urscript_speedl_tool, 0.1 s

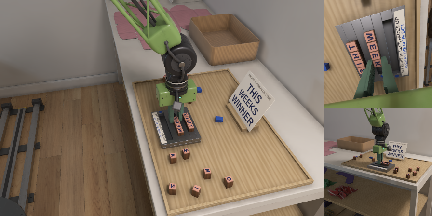R 39 621 659, 0 100 0, -97 0 -24, 17. Camera 651, 0 65 76, 100 1 0

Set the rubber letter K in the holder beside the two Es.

speedl(in_tool([0.000, 0.001, 0.004, 0.00, 0.00, 0.00]), a=5)
rq_move(228)
